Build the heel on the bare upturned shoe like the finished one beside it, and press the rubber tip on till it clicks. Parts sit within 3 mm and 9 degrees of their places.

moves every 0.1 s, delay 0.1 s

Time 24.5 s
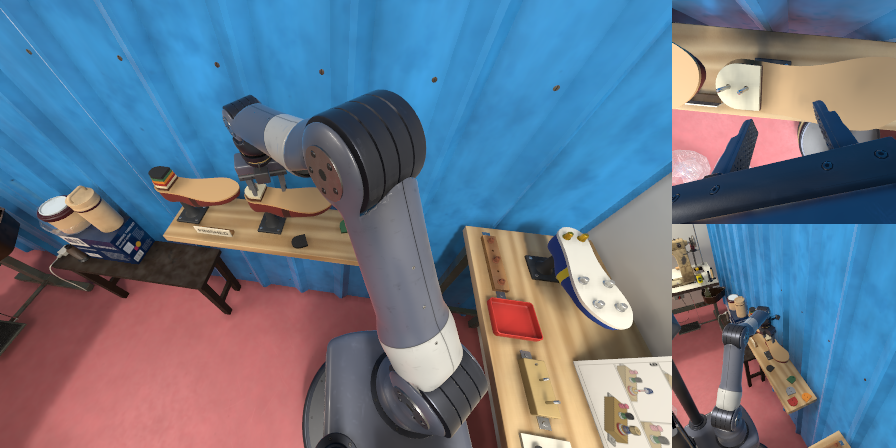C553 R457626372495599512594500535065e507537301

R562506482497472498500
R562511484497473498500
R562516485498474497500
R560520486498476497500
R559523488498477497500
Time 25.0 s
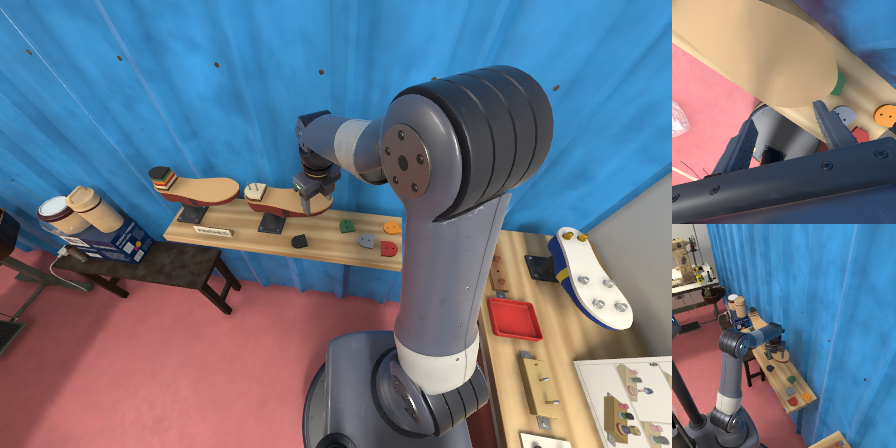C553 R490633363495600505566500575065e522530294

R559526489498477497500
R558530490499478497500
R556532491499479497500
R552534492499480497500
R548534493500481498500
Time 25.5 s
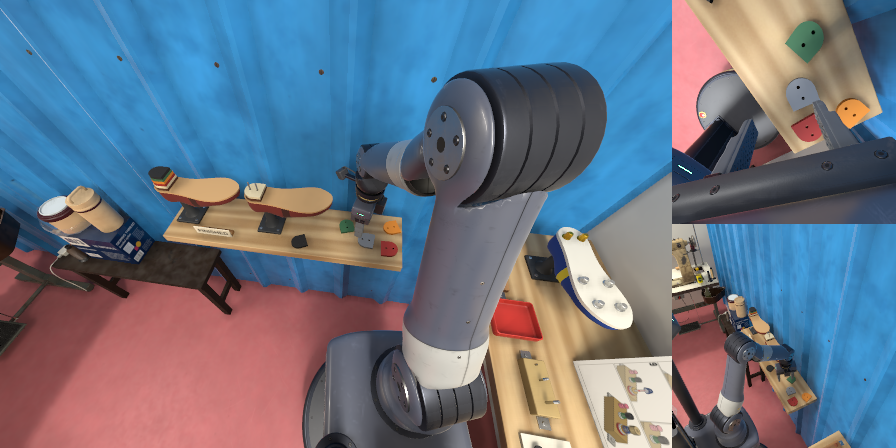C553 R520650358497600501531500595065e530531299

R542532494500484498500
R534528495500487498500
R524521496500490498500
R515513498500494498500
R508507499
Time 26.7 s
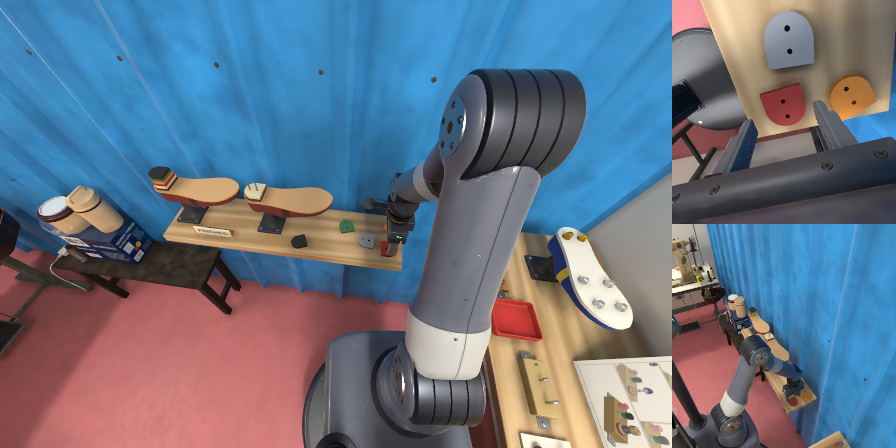C553 R537664356500600500509500600065e536535308

R500517500
R500521499500501500500
R500517499
R500511500
hold
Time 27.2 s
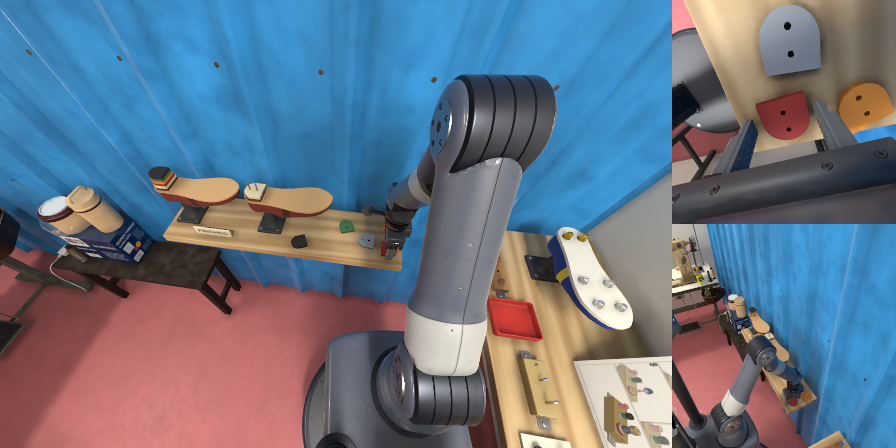C553 R537673355500600500510500600065e536540315

R501501499
R501499499501500500481
hold
hold
hold
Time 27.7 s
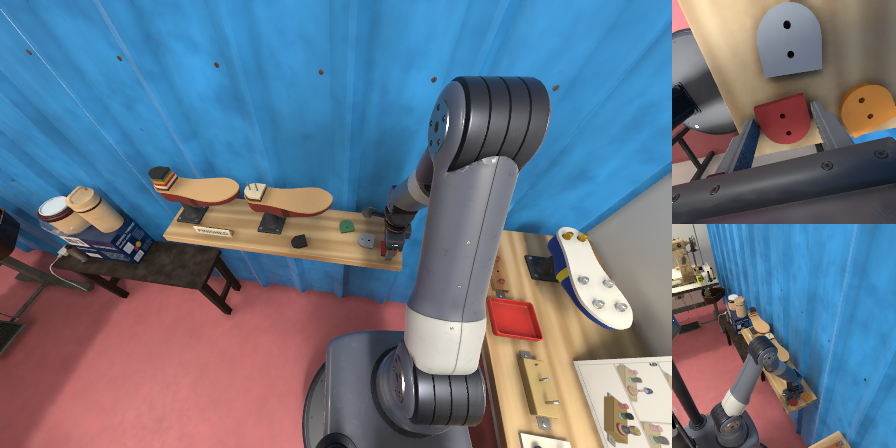C553 R537673356500600500510500600053e536540315

hold
hold
R500500500500500500493
R500500500500500500504
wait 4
R498495499500503500500
R494488499500507500500
R487477500500514500500
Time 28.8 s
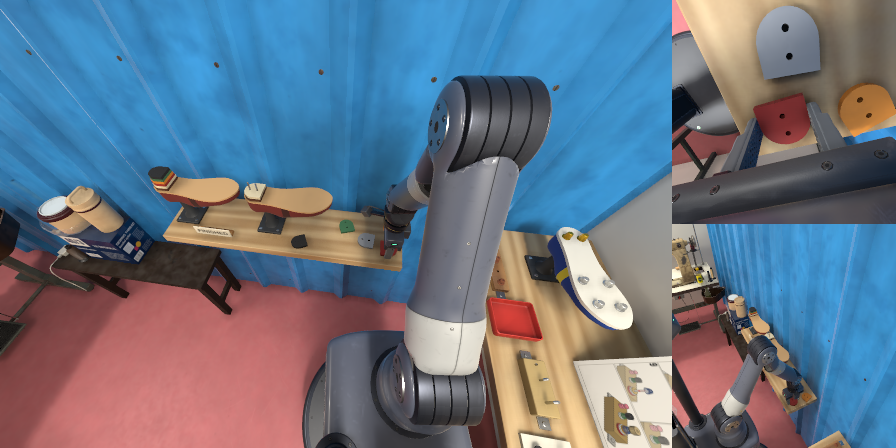C553 R535671356500600501515499599052e535539314

R480469501500522500500
R474463503500529500500
R471461504500533501500
R469463504500535501500
R468465504500536501500
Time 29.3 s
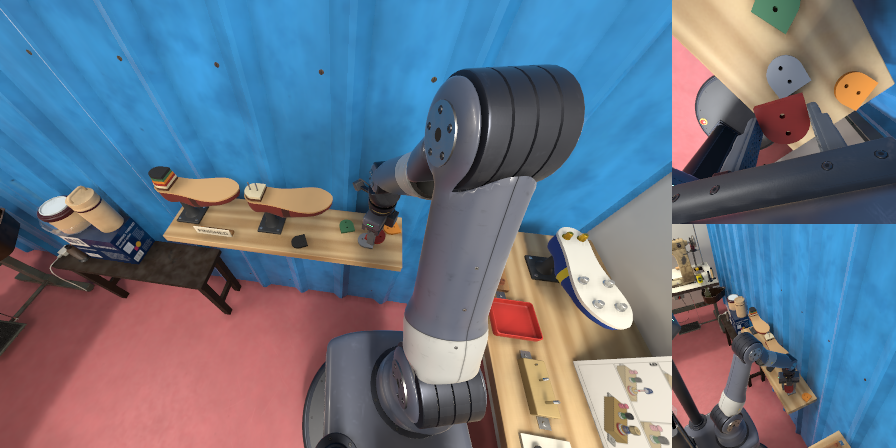C553 R521652358501600501563499577052e530531300

R467468505500536501500
R467470506500537501500
R468473507500536501500
R468475507500536501500
R467477508500536501500
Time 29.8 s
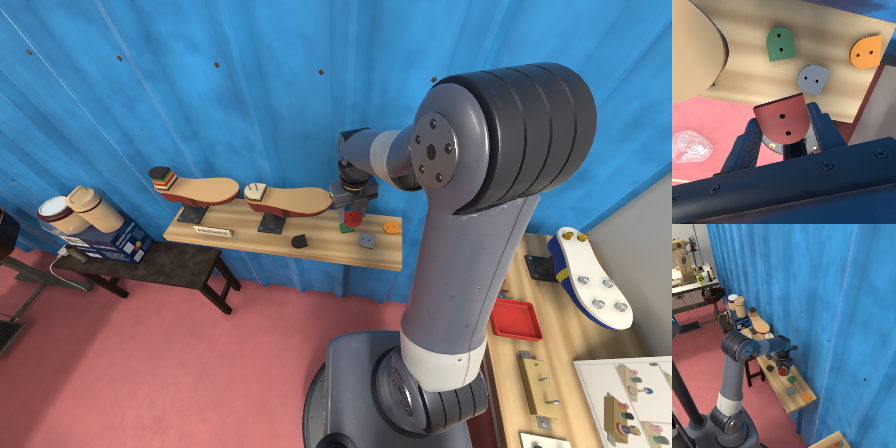C553 R503637361501600500598499520052e525530295

R467479508500536501500
R466481509500536501500
R466482509500536501500
R465483509500537501500
R465485510500537501500
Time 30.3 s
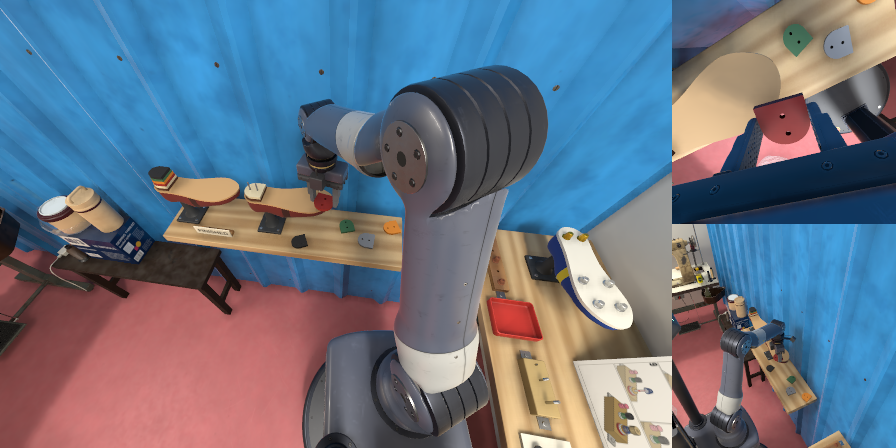C553 R484626366500600500589500454052e518532297

R466487511500536501500
R465488511500536501500
R464489511500535501500
R463491512500536501500
R463493513500536501500
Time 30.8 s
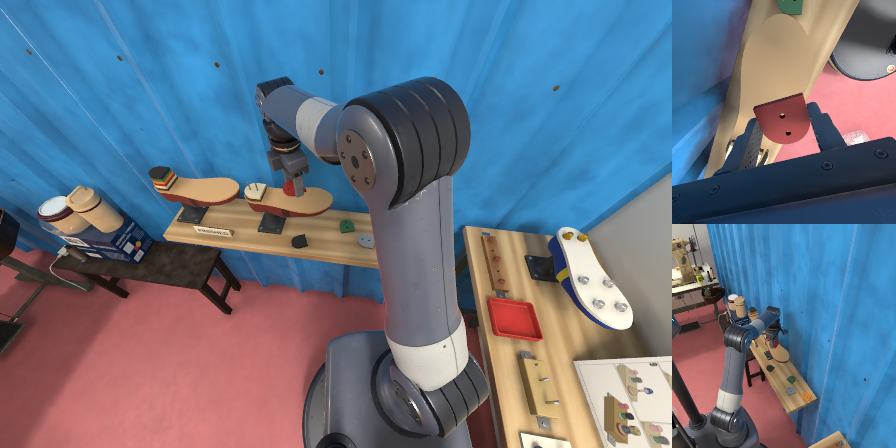C553 R465620373500600500541500409052e509538304

R463494513501535500500
R466495511501531500500
R472497509500526501500
R482498507500518501500
R489499504500511501500
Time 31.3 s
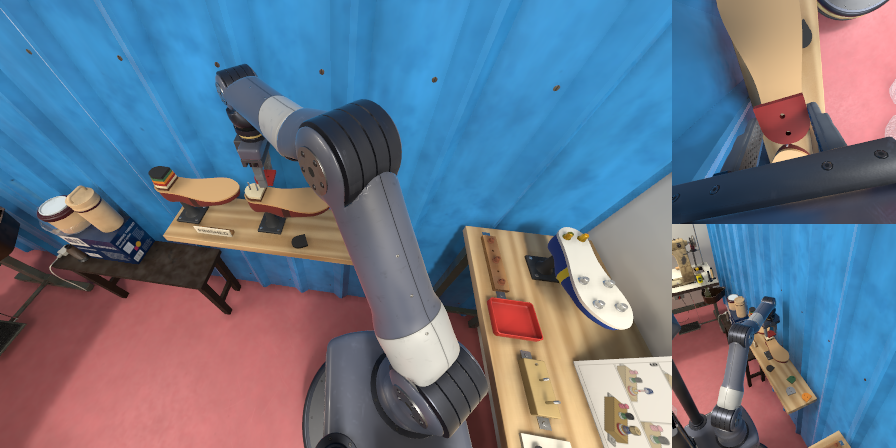C553 R448619379500600500490500400052e499547312

R495499501500505500500
hold
hold
hold
hold
R496500501
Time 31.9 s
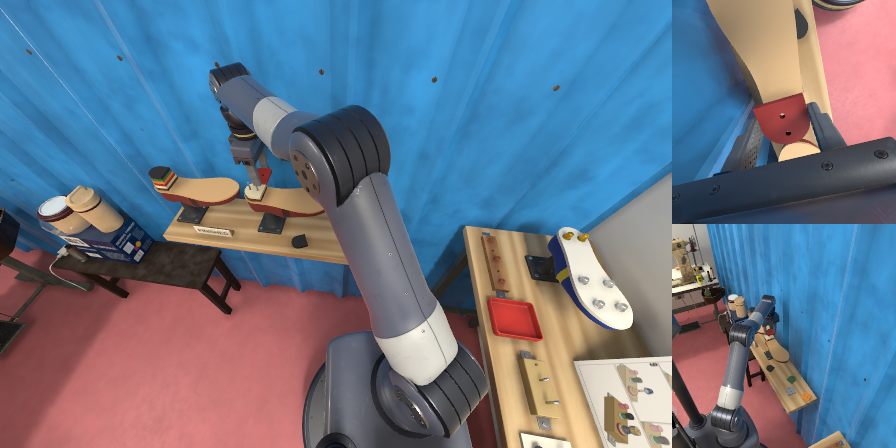C553 R446619379500600500486500401052e497548313

R489502502
R483508504
R482512505
R488513503
R495511501
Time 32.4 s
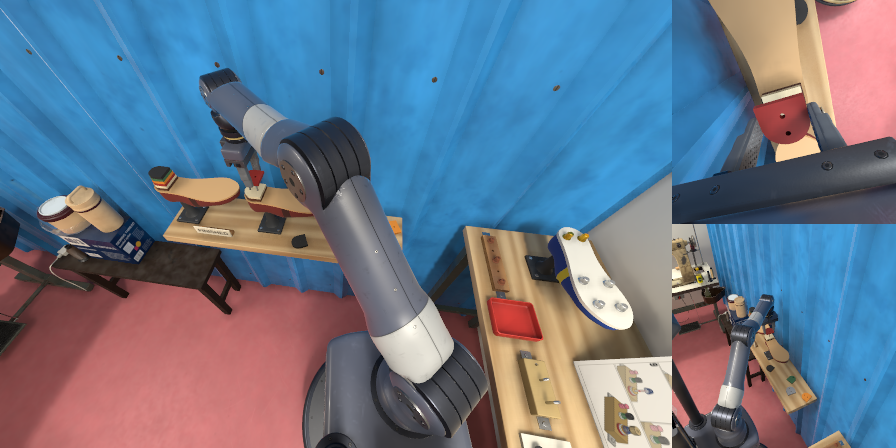C553 R439624381501600500486500401052e492555316

R500509500501500501500
R501509499
R501513499
R501517499
R501515499
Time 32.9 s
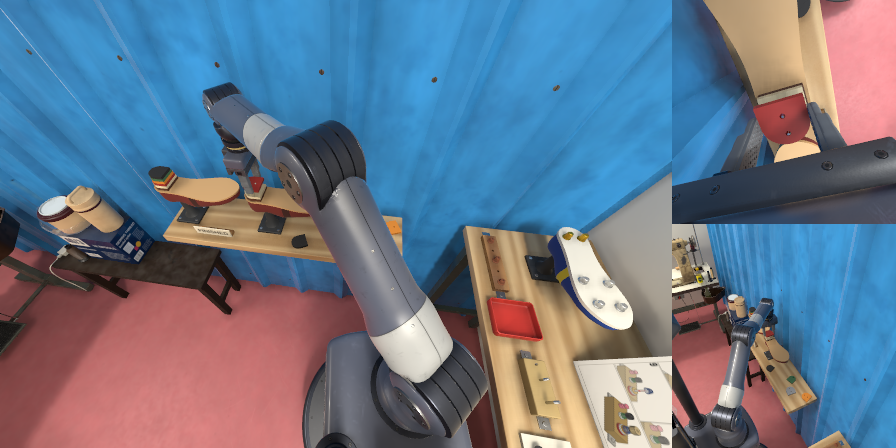C553 R438631382500600500486500401052e491556317

R501509499
R501504499
hold
hold
R501501499500500500512
hold
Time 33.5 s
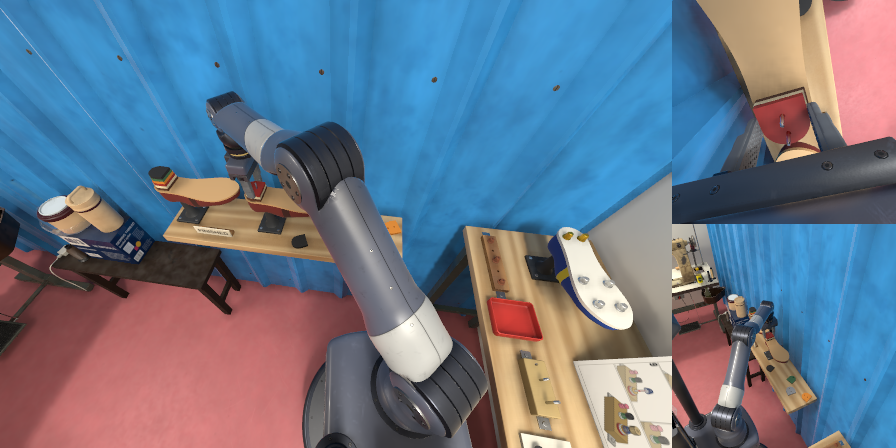C553 R438633382500600500486500401053e491556317

hold
hold
R504497499500499500500
R509494498500497500500
R520490497500493500500
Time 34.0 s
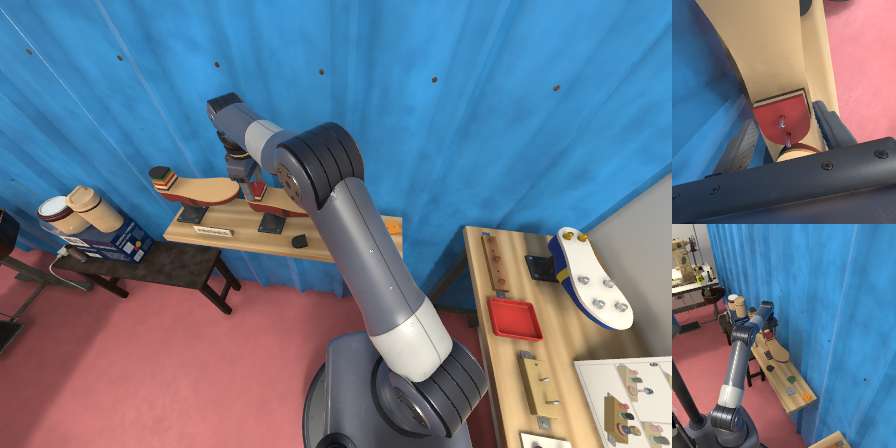C553 R439633381500600500487500401064e492555317

R532487497500489499500
R544486497500484499500
R555487497500478499500
R563490496500474499500
R565496497501472498500
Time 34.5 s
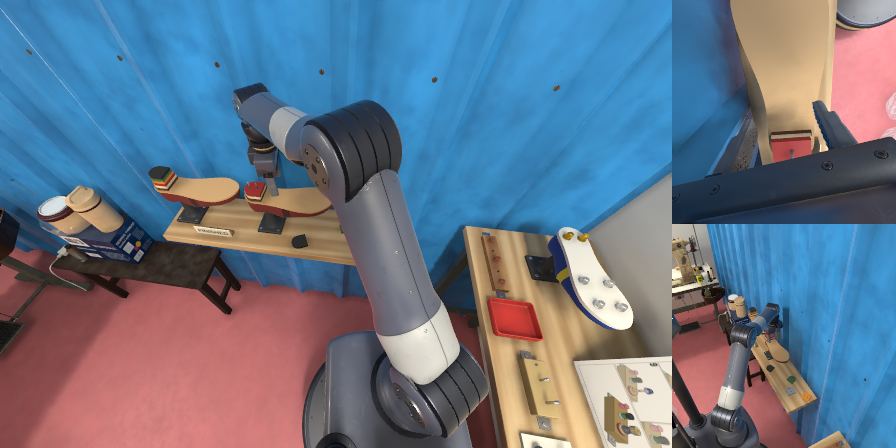C553 R461627380501600500517500401064e506543311

R565502498501471498500
R565506498501470498500
R565511498501468498500
R562515497501468498500
R561520497501467498500
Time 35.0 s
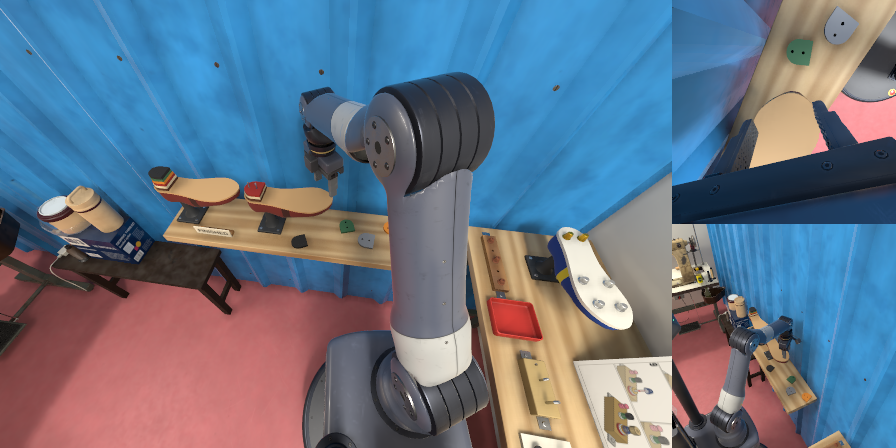C553 R495631379502600503567501426064e521535305

R559525496501466498500
R557530495501465498500
R554534495501464498500
R549536495502466499500
R544537495502469499500
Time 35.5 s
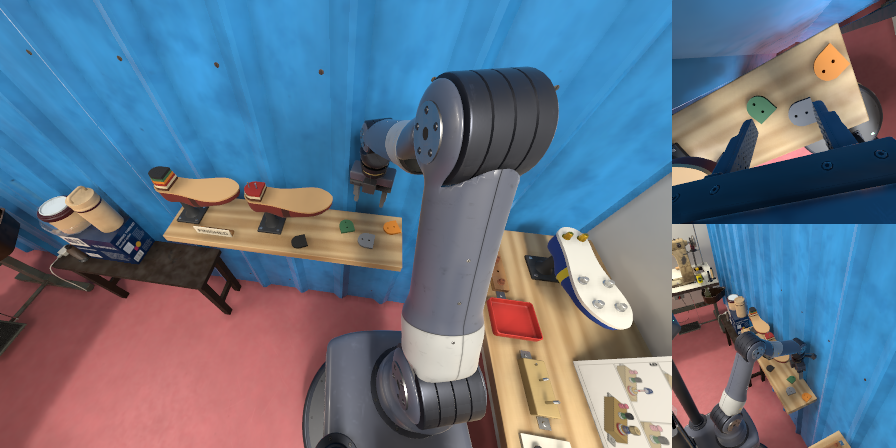C553 R526647377501600507598500481064e532535308

R536534495501473499500
R528530495501478499500
R520522496501484499500
R512513498501490500500
R506507499500495500500
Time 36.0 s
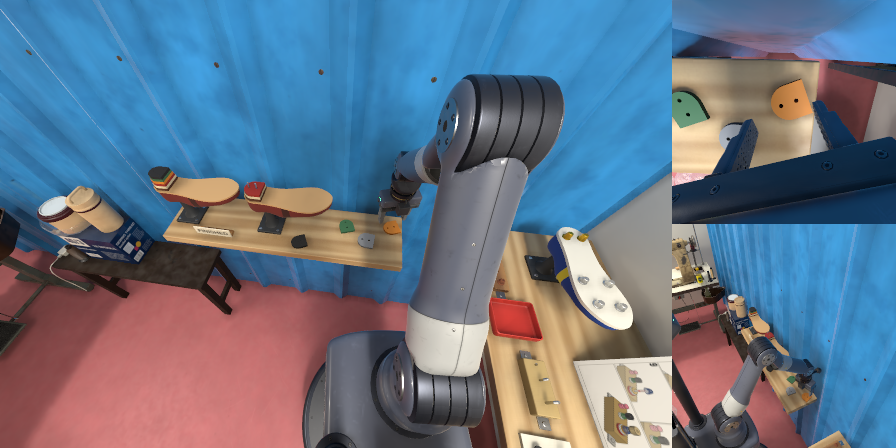C553 R541662375498600509598500522064e539540315

R502502499500498500500
R500500499
hold
hold
R500504500
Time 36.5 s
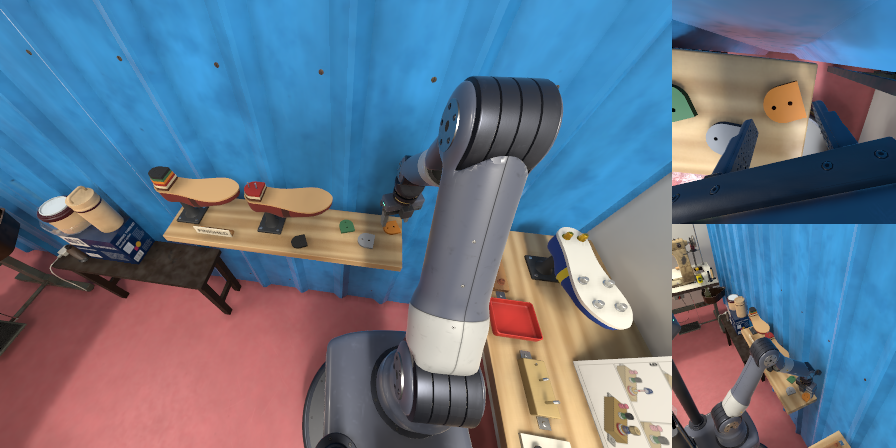C553 R542664375498600509597500524064e539540316

R499510500
R499517501
R499521501
R500518501
R500511501
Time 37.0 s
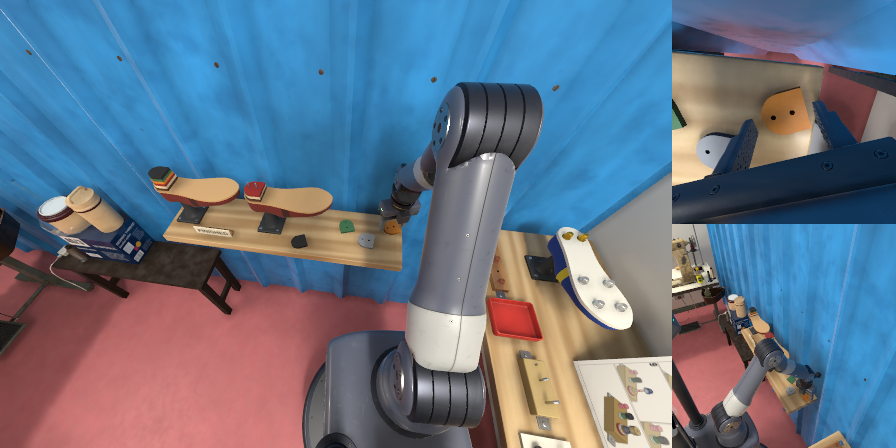C553 R542672376498600508597500524064e539545321

R500505500
hold
hold
R500499499500500500480
hold
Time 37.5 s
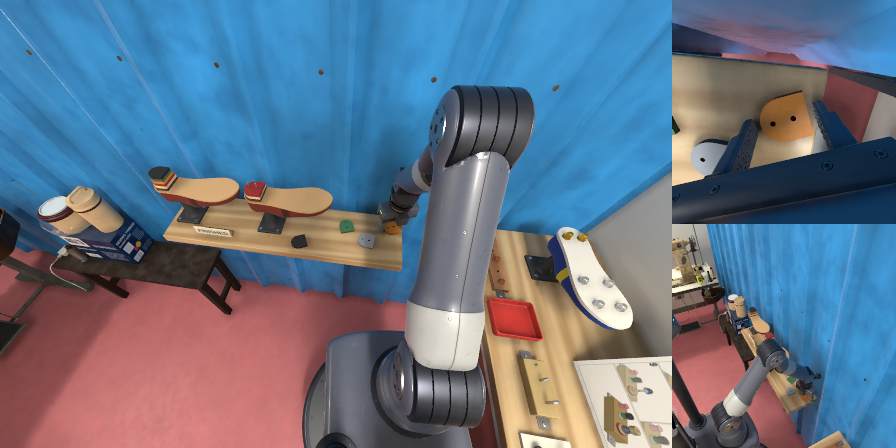C553 R541674376498600508597500524059e539546323

hold
hold
hold
R501499499500500500493
R501499499500500500504
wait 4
R498495500
R495488500
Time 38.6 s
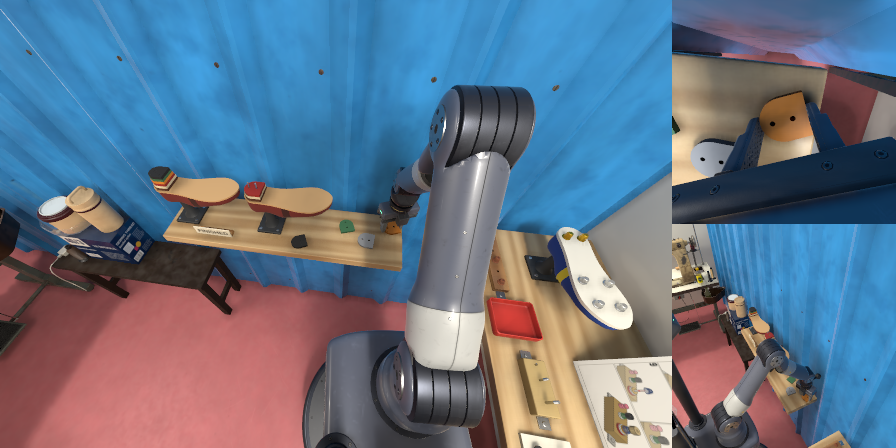C553 R542673376498600508597500524050e539545322

R489478500500501500500
R483469501500502500500
R475461502500503500500
R469455503500504500500
R464455503500504500500
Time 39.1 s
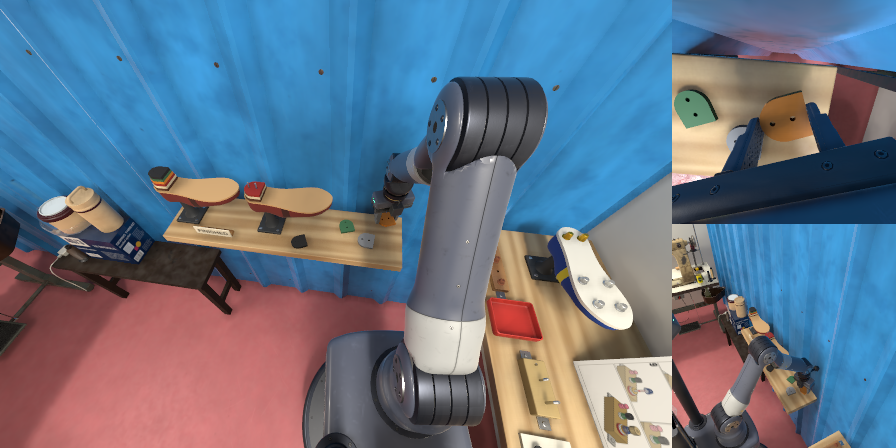C553 R532658377498600509598500521050e533538312

R460456503500504500500
R457459504500505501500
R454462505500506501500
R451466505500506501500
R450469505500505500500
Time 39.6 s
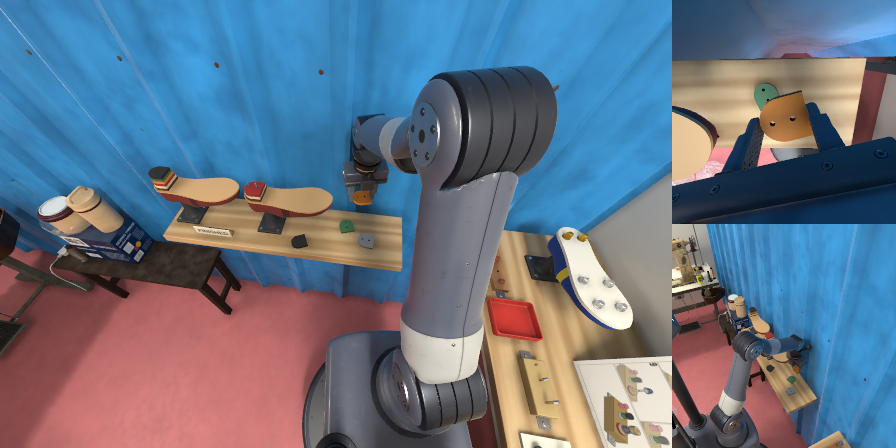C553 R509636380499600509599500511050e525533303

R449474505500506500500
R447477505500506501500
R445481505500506501500
R444484504500506501500
R444488504500507501500
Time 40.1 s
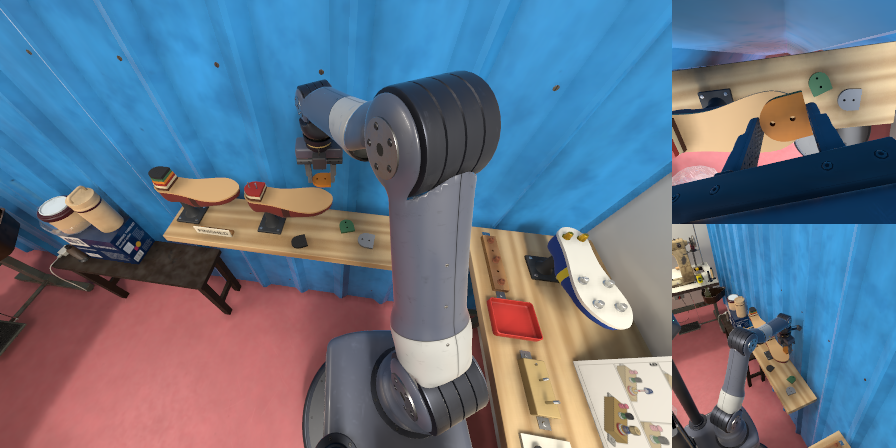C553 R480623383501600508600499500050e513537306

R443490505501507501500
R445494505501506500500
R450496504500505501500
R459499502500504501500
R469500502500503501500
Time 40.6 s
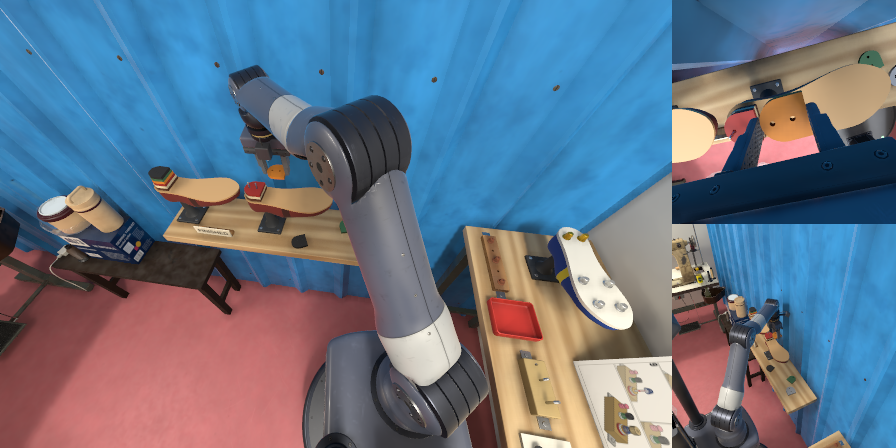C553 R451620385501600509599500489050e498548313

R480500501
R488500500500501500500
R495499499
hold
hold
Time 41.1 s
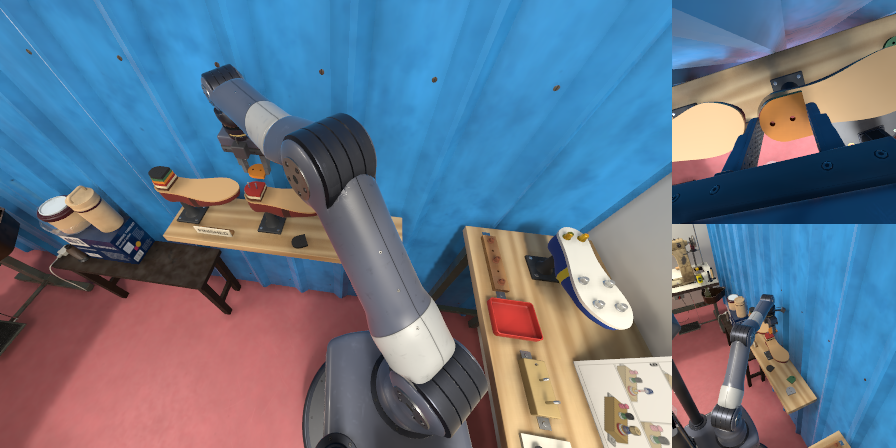C553 R442620386502600509599500486050e494552315

hold
hold
R498500497
R494501493
R490505490
R489509490
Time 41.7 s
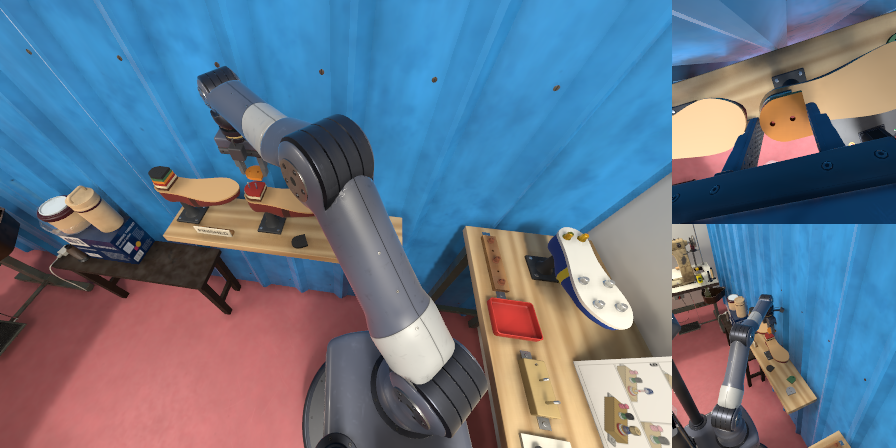C553 R439621384502600509599500486050e493552314

R493511493
R498510496
R501507499500501501500
R501507499
R501509499
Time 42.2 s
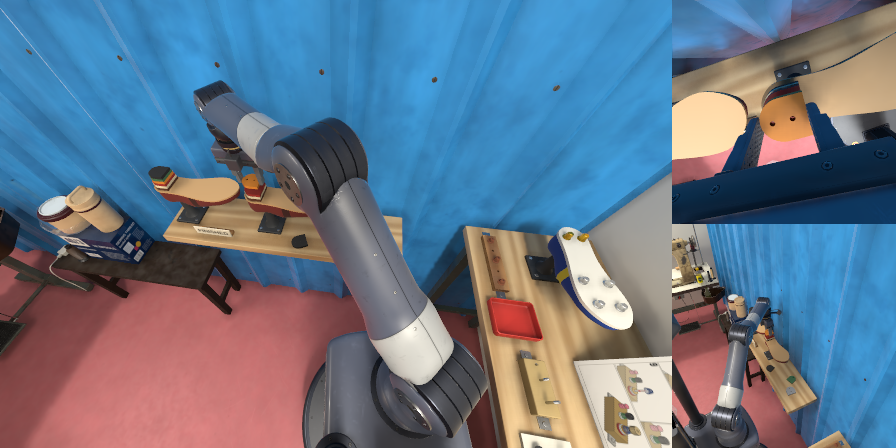C553 R437627382501600508599500485050e492553314

R501512499
R501511499
R501507499
R501503500
hold
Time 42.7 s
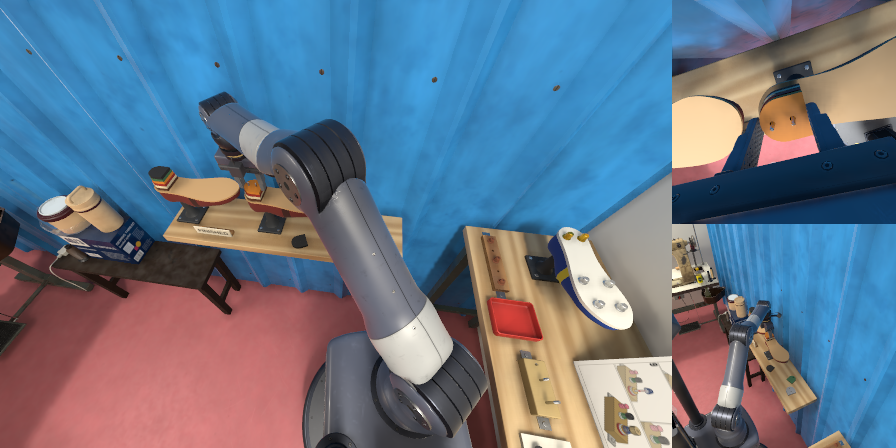C553 R437631382501600508599500485050e491554315

hold
R501500499500500500512
hold
hold
hold
R502497498501499500500
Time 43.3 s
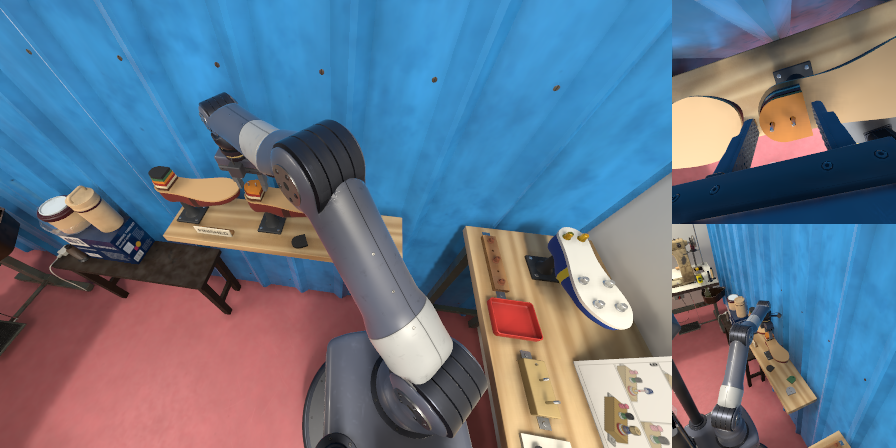C553 R437632382501600508599500485062e491554315

R504493494
R509488487502497500500
R516484479504495500500
R526486472506494499500
R537492467507492499500
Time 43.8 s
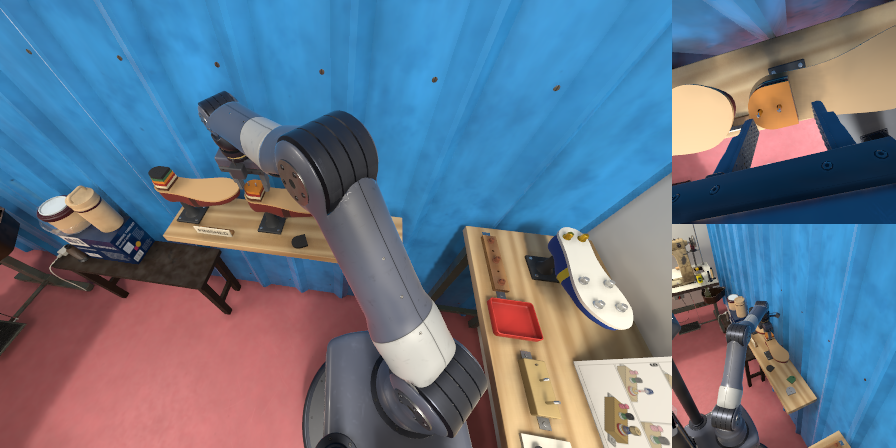C553 R442627375501599513600500491062e498543305

R545501466507491500500
R550509469507492500500
R552517474507493500500
R553523479506492500500
R552527486505493500500
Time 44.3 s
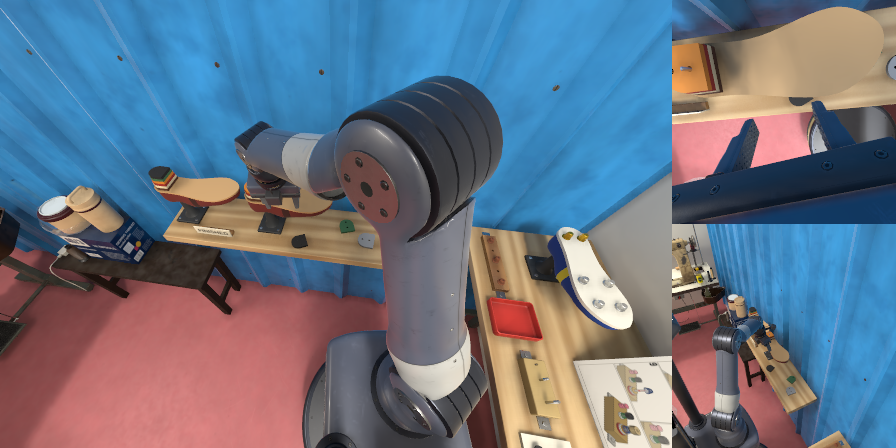C553 R467631360498596527600501506062e516529288

R552530494505494500500
R549533502505494500500
R547536509504495500500
R542536517503496500500
R538535523503497500500
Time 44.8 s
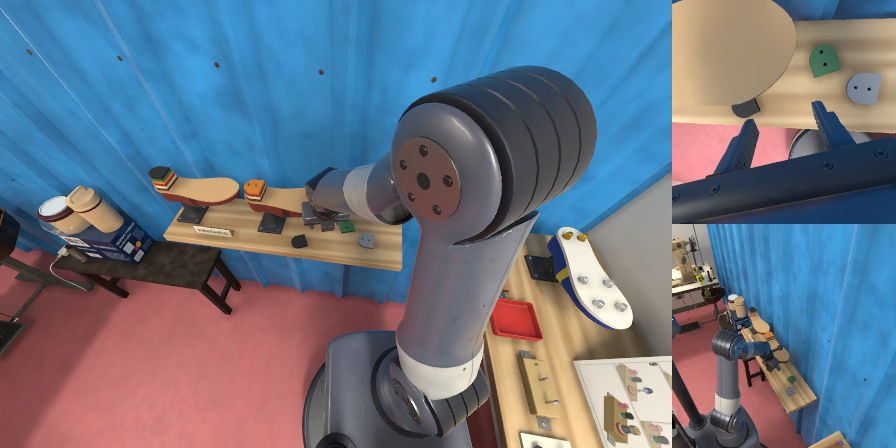C553 R493649360493594534598501517062e522530293

R530531524502498500500
R522525522501499500500
R514517518
R509511512
R505506506
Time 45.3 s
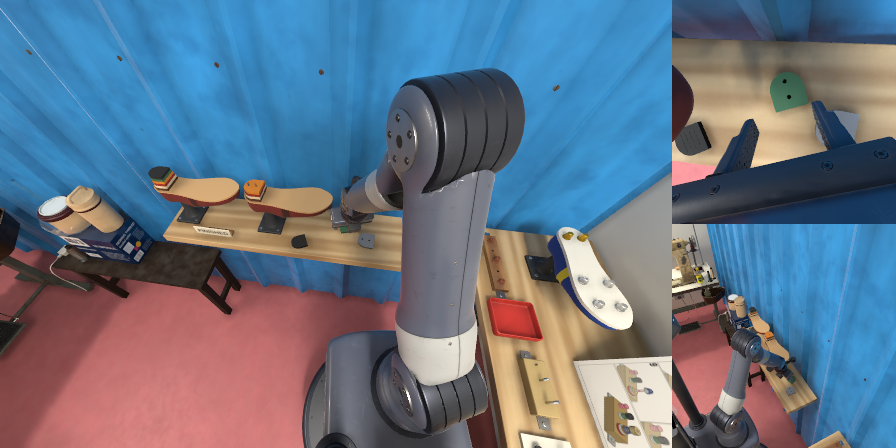C553 R505663371492593536598501520062e523536308

R502501502501500500500
hold
hold
hold
R500504501
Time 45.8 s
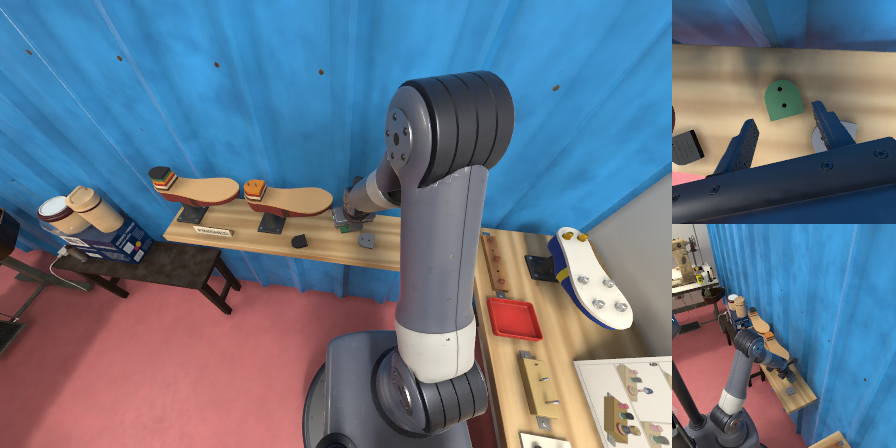C553 R506663373492593537598500520062e523537309

R500510504
R499516506
R499519507
R499516506
R500510504
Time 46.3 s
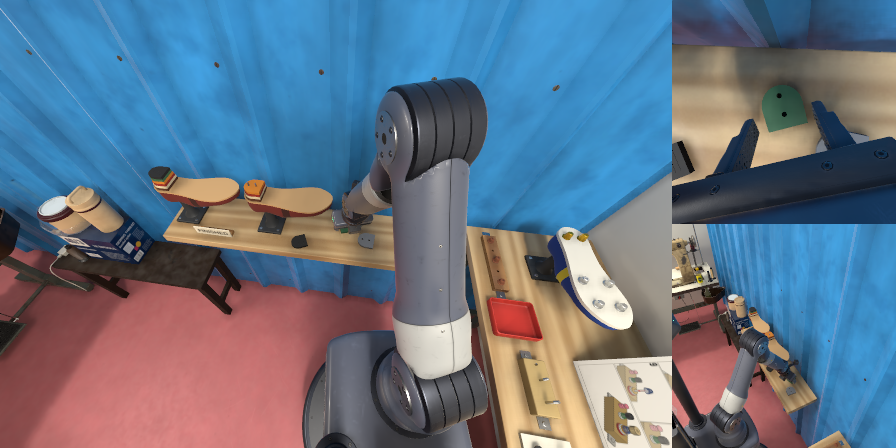C553 R505671376492593537598500520062e521542316

R500504502
hold
hold
R501499499500500500479
hold
R501500499
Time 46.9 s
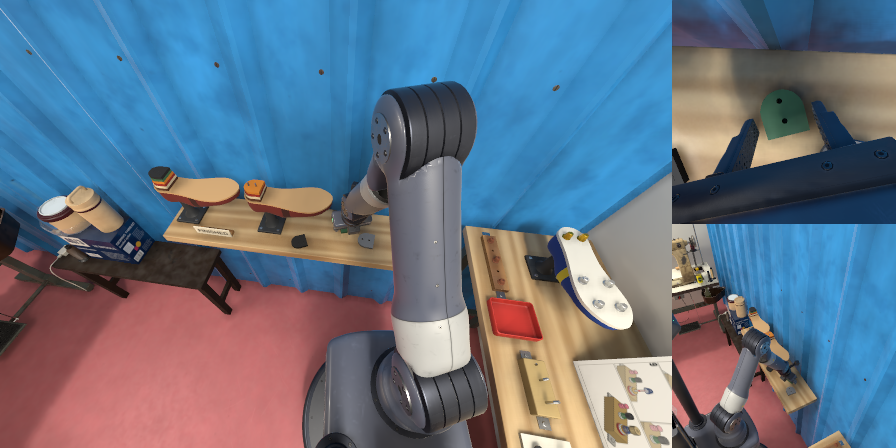C553 R505673376492593537598500520058e520543317

hold
hold
hold
R500500499500500500493
R500500499500500500504
hold
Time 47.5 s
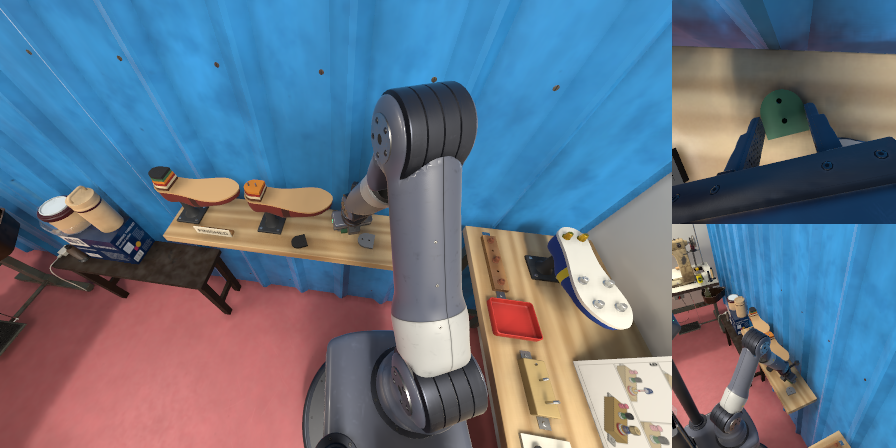C553 R505673376492593537598500520047e520543317

hold
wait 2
R501495496500498500500
R501489491500496500500
R500479485500494500500
R498470479500491500500
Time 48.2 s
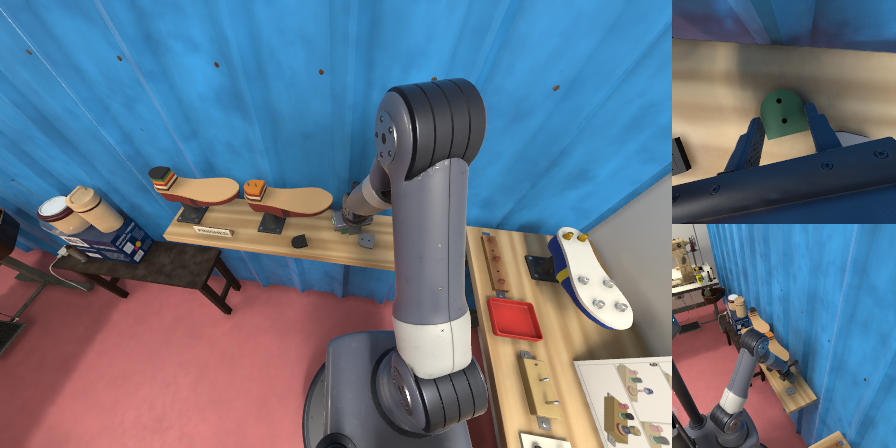C553 R505668373490593536597500525047e522539312

R494460472500485500500
R490453468500481500500
R484449470500479500500
R478449474499477500500
R470450483499475500500
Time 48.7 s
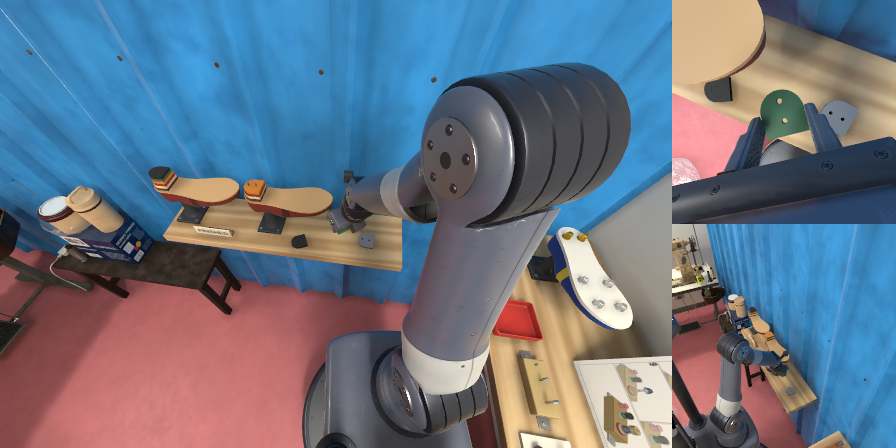C553 R498643358479593531582500557047e528527286

R463452491500473500500
R456458501500474500500
R452463510500476500500
R449470518500478500500
R448476523500480501500
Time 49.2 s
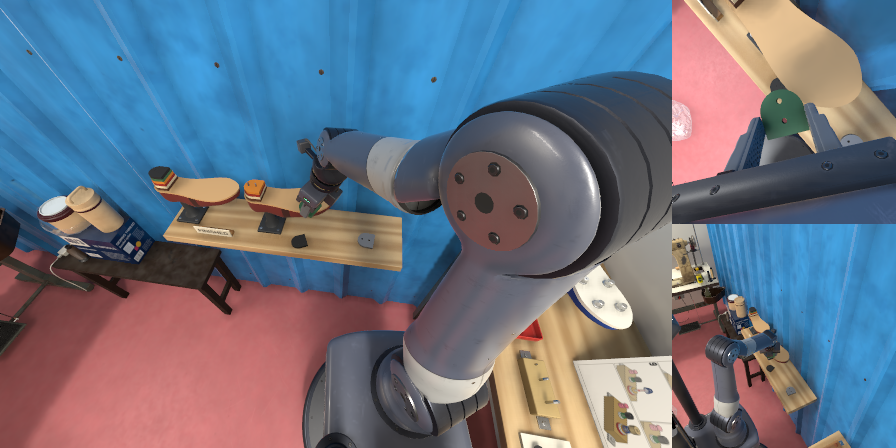C553 R474622360468593518548499588047e526526283

R449482527500483501500
R450485530500485500500
R452489529500486500500
R456492527500488501500
R465495523501491501500
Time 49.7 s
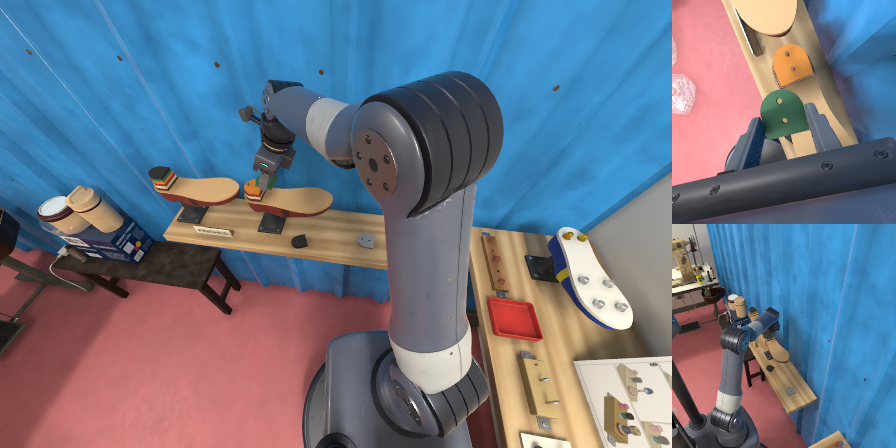C553 R447615375464593507521501598047e512535302

R473496519501494501500
R482497513501496501500
R489498507
R496499502500499500500
R500499500
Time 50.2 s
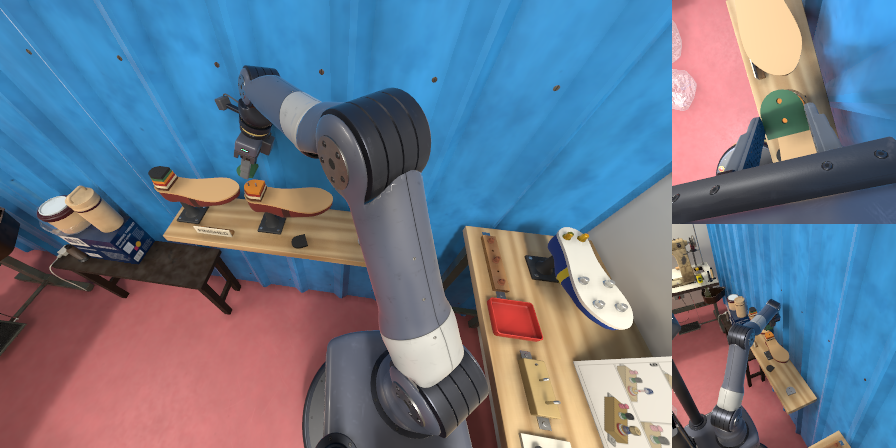C553 R438614381463593505514500599047e505542309

hold
hold
hold
R502504499
R504511499
R504517500
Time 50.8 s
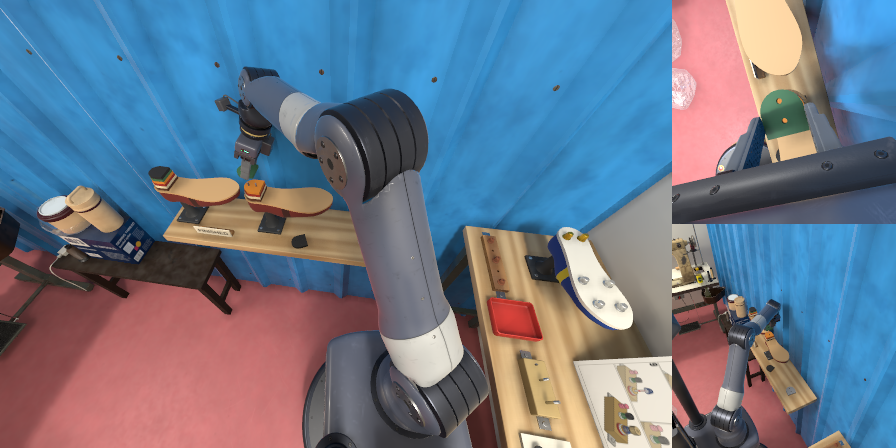C553 R438617381463593505514500599047e505542309

R503520500
R501517500
R501512499
R501509499
R501508499
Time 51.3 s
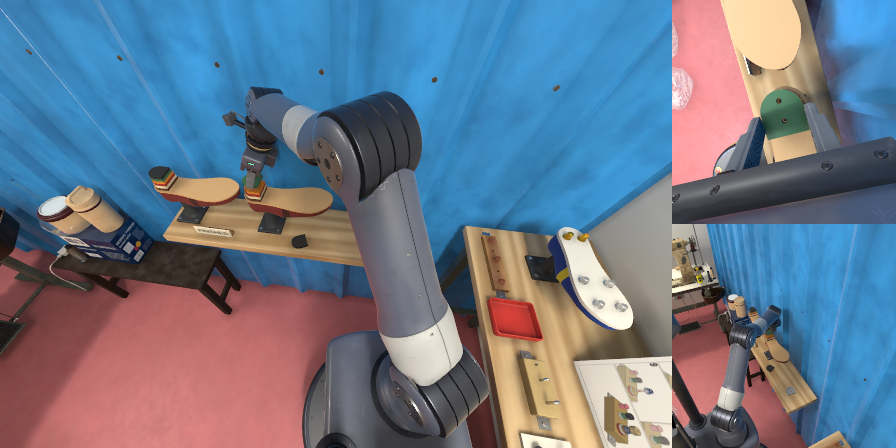C553 R439625382463593505514500599047e504543311

R501508499
R501507499
R501504499
hold
hold
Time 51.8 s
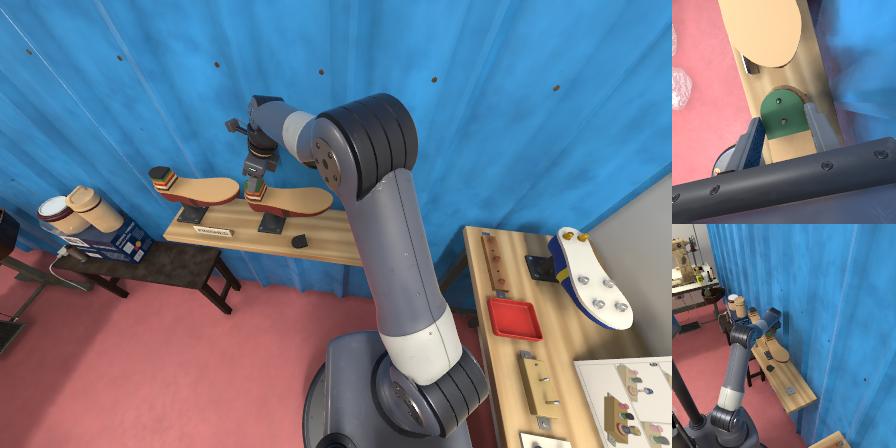C553 R439628382463593505514500599047e504544312

R501500499500500500512
hold
hold
hold
R502496498501502501500
R503491497501505502500
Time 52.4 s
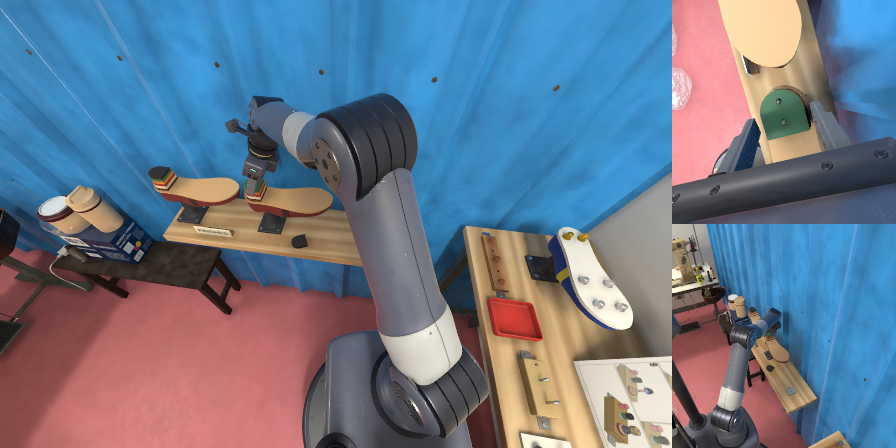C553 R439629381463593505515500599059e504544311

R506487490501512503500
R508486480501521504500
R511491468502528505503
R515502461503533506500
R517512461503532506500
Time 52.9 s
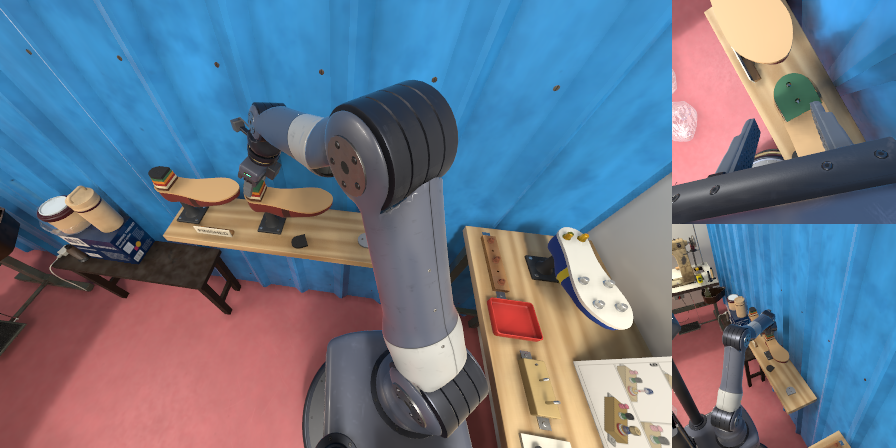C553 R443624371462590522548499587062e511533295

R517520467503528505500
R518524473503524504500
R518527479503521503500
R518528485503518502500
R519529489502516502500
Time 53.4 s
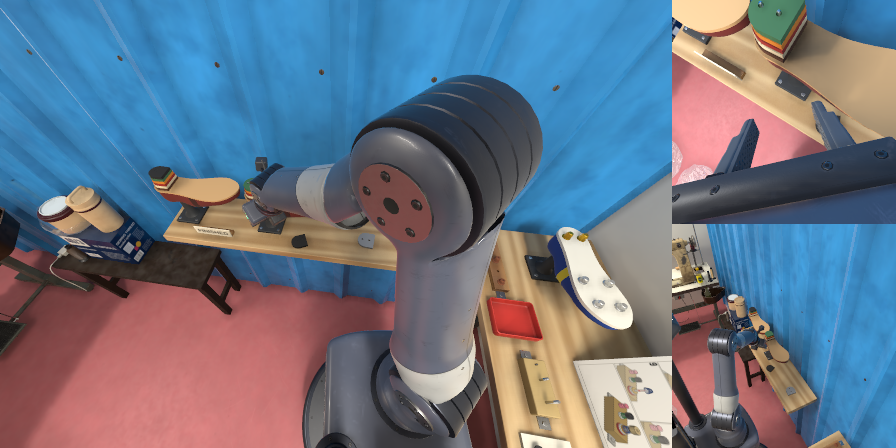C553 R452636356471585544583499556062e513529286

R519530494502514502500
R519531498502512501500
R519531502502510501500
R519531505502508501500
R518530507501506501500
